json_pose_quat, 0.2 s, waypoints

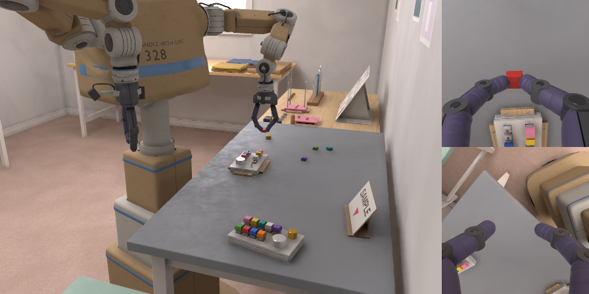R 283 -319 1062, 0 0 -100, -88 47 0, 42, tips 0 -30 146, 0 29 146. L 225 351 922, 0 1 -100, 95 32 0, 9, tips 0 12 145, 0 -13 146. Base. Camera 1040 -880 1378, -60 72 -34, 77 64 -1
{"right": {"position": [0.283, -0.319, 1.062], "rotation": [0.000, 0.515, -0.857, 0.001], "gripper": 0.042, "thumb": [0.000, -0.030, 0.146], "index": [0.000, 0.029, 0.146]}, "left": {"position": [0.225, 0.351, 0.922], "rotation": [0.002, -0.585, -0.811, -0.004], "gripper": 0.009, "thumb": [0.000, 0.012, 0.145], "index": [0.000, -0.013, 0.146]}, "base": [0.000, 0.000, 0.000]}

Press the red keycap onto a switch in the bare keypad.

{"right": {"position": [0.283, -0.318, 1.062], "rotation": [-0.001, 0.514, -0.858, 0.003], "thumb": [0.000, -0.029, 0.146], "index": [0.000, 0.029, 0.147]}, "left": {"position": [0.237, 0.293, 0.923], "rotation": [0.001, -0.596, -0.803, 0.003], "gripper": 0.000, "thumb": [0.000, -0.014, 0.129], "index": [0.000, 0.027, 0.120]}, "base": [0.000, 0.000, -0.001]}
